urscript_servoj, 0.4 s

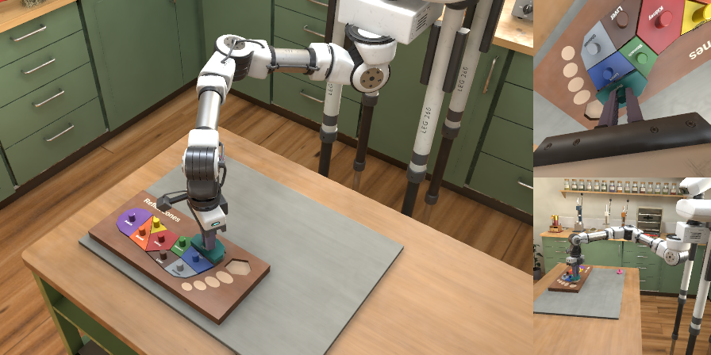R joints 45 102 -97 82 -77 84 63, 828 -39 68, 1 1 -100, -45 -89 -1, 14. Torso joints 604. Base. Camera 1407 552 1000, -59 -44 -67, -60 80 1
servoj([0.7837, 1.7840, -1.6950, 1.4362, -1.3418, 1.4629, 1.0935])
rq_move(223)
set_torso([0.604])
set_base([0.000, 0.000, 0.0000])

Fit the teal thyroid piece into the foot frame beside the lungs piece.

servoj([0.7820, 1.7803, -1.6995, 1.4368, -1.3461, 1.4576, 1.1033])
rq_move(255)
